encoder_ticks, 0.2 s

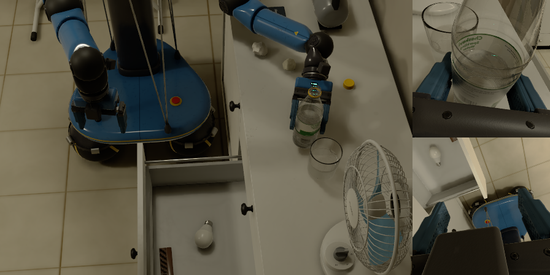R joints -17 57 58 0 -115 28, 680 -27 944, 0 0 -100, -19 -98 0, 94. L joints 39 29 76 -123 64 -60, 688 490 894, 90 -24 -37, -26 -97 0, 66. Torso joints 568. Camera 1577 177 2143, -57 3 -82, 7 100 -1
1850,2700,2707,2049,738,2372,94,2490,2375,2913,646,2777,1361,66,568

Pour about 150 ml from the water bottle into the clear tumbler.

1850,2701,2704,2049,740,2372,94,2491,2375,2913,646,2778,1362,57,568
